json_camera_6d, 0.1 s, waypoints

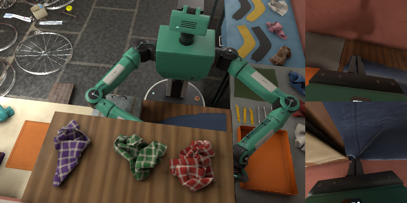R -17 370 1149, -9 95 31, 99 12 -8, 2. L 378 439 1045, -9 95 31, -99 -11 7, 4. Base. Camera 1277, -1 -47 -88
{"right": {"position": [-0.017, 0.370, 1.149], "rotation": [0.111, -0.303, 0.947, 0.990, 0.119, -0.078], "gripper": 0.002}, "left": {"position": [0.378, 0.439, 1.045], "rotation": [-0.100, 0.301, -0.948, -0.991, -0.114, 0.068], "gripper": 0.004}, "base": [0.000, 0.000, 0.000]}

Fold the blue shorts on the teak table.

{"right": {"position": [-0.014, 0.337, 1.144], "rotation": [0.115, -0.297, 0.948, 0.989, 0.124, -0.081], "gripper": 0.002}, "left": {"position": [0.384, 0.380, 1.034], "rotation": [-0.101, 0.298, -0.949, -0.991, -0.113, 0.070], "gripper": 0.002}, "base": [0.000, 0.000, 0.000]}
